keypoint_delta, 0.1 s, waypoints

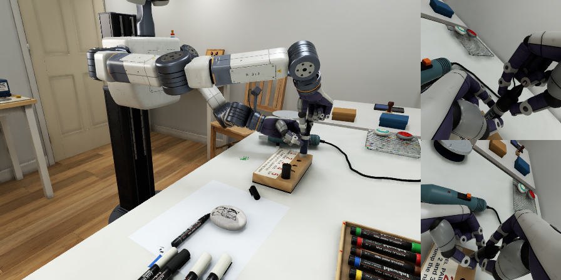R 282 233 723, 0 100 0, 72 0 70, 7, tips 15 30 124, 15 62 126, 6 44 70, -10 40 62, -21 39 56. L 280 275 728, 49 34 -80, -85 0 -52, 8, tips 15 -30 125, 15 -61 125, 6 -45 62, -10 -43 56, -22 -42 51. Base. Camera 350, 0 35 94, 100 0 0

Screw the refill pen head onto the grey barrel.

R501501499503500508496500493t501508498i501491497m500500497r500500497l500500497 L502499500504502504491502495t502487497i501510497m500500500r500500500l501501501 B500500500
